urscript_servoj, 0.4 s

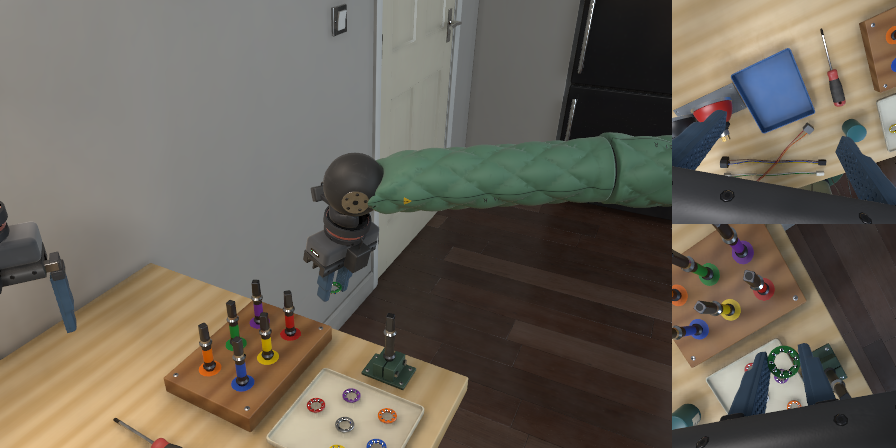R joints 100 26 -96 93 -93 77 -132, 860 20 973, 23 8 -97, 34 -94 0, 29. L joints 118 63 -105 100 104 -98 36, 752 448 1107, 0 0 -100, 0 -100 0, 110. Torso joints 572. Camera 151 299 1518, 81 -33 -49, -39 -92 -2
servoj([1.7369, 0.4503, -1.6837, 1.6240, -1.6193, 1.3461, -2.3022]) # right
rq_move(188) # right
servoj([2.0655, 1.0959, -1.8344, 1.7412, 1.8146, -1.7056, 0.6340]) # left
rq_move(0) # left
set_torso([0.572])

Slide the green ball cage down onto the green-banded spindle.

servoj([1.7120, 0.2542, -1.6674, 1.3703, -1.6157, 1.3447, -2.3592]) # right
rq_move(207) # right
servoj([2.0669, 1.0964, -1.8330, 1.7445, 1.8147, -1.7068, 0.6376]) # left
